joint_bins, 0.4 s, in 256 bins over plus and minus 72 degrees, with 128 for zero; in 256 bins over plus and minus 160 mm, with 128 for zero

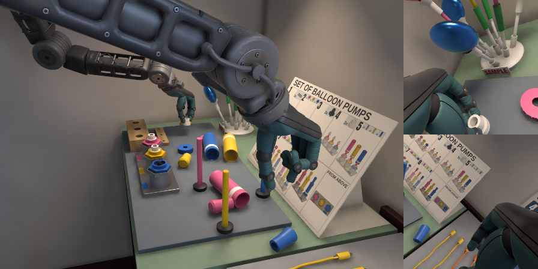R joints 51 80 -76 90 91 -29 -10, 524 -490 1014, -1 1 -100, 96 27 0, 14, tips 15 26 124, 15 68 125, 7 43 74, -10 40 66. L joints 11 18 -24 80 -13 -65 67, 551 283 840, 0 -1 -100, -79 -62 0, 12, tips 15 -32 124, 24 -60 126, 6 -56 125, -10 -42 56. Torso joints 531. Base. Camera 281 -913 1285, 25 89 -38, 96 -27 -1

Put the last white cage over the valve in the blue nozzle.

128 128 128 128 128 128 128 38 128 128 128 128 128 128 128 128 128 128 128 128 117 140 119 161 141 126 106 1 128 125 127 127 130 127 128 129 127 128 128 128 128 128 128 128
